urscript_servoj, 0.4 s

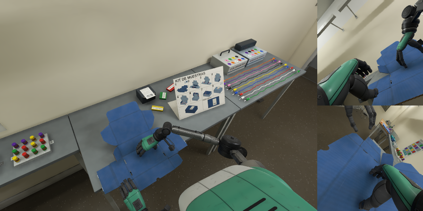R joints 63 32 -63 85 81 -60 -48, 547 -32 817, 15 2 -99, 8 100 3, 86, tips 15 -5 124, 21 96 126, 4 97 125, -12 98 122, -28 98 106. L joints -30 22 -23 135 -86 -34 90, 405 145 866, 81 1 -58, -58 -8 -81, 50, tips 15 -14 124, 21 -79 125, 4 -79 125, -13 -80 122, -27 -82 109. Torso joints 227. Base. Camera 114 196 1752, 57 -38 -73, -53 -85 3
servoj([1.0995, 0.5599, -1.0921, 1.4839, 1.4213, -1.0393, -0.8443]) # right
rq_move(26) # right
set_thumb([0.015, -0.005, 0.124]) # right
set_index([0.021, 0.096, 0.126]) # right
set_middle([0.004, 0.097, 0.125]) # right
set_ring([-0.012, 0.098, 0.122]) # right
set_little([-0.028, 0.098, 0.106]) # right
servoj([-0.5151, 0.3803, -0.3988, 2.3629, -1.5091, -0.6007, 1.5783]) # left
rq_move(121) # left
set_thumb([0.015, -0.014, 0.124]) # left
set_index([0.021, -0.079, 0.125]) # left
set_middle([0.004, -0.079, 0.125]) # left
set_ring([-0.013, -0.080, 0.122]) # left
set_little([-0.027, -0.082, 0.109]) # left
set_torso([0.227])
set_base([0.000, 0.000, 0.0000])

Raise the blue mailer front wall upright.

servoj([1.0749, 0.5449, -1.0996, 1.4395, 1.4215, -1.0142, -0.8835]) # right
rq_move(30) # right
set_thumb([0.015, -0.003, 0.124]) # right
set_middle([0.004, 0.096, 0.125]) # right
set_ring([-0.012, 0.097, 0.122]) # right
set_little([-0.028, 0.097, 0.106]) # right
servoj([-0.5013, 0.3708, -0.6201, 2.1953, -1.8608, -0.7882, 1.7739]) # left
rq_move(120) # left
set_base([0.000, 0.000, -0.0001])
